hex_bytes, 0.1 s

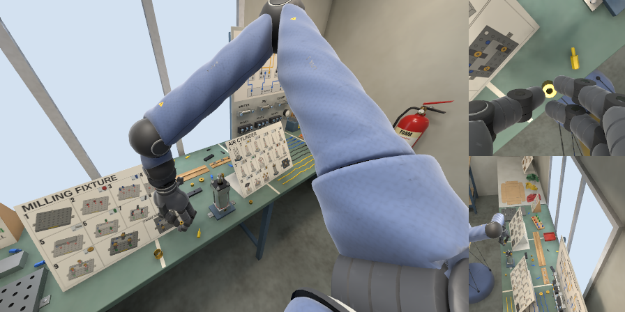R -199 525 334, 1 100 0, 98 -1 -21, 3, tips 0 -13 176, 15 16 178, -15 9 175. Base. Camera 634, 0 57 82, 100 0 0

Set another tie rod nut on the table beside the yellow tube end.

7D27E48EE8028037EEFFF800800800800800800800800800800800800
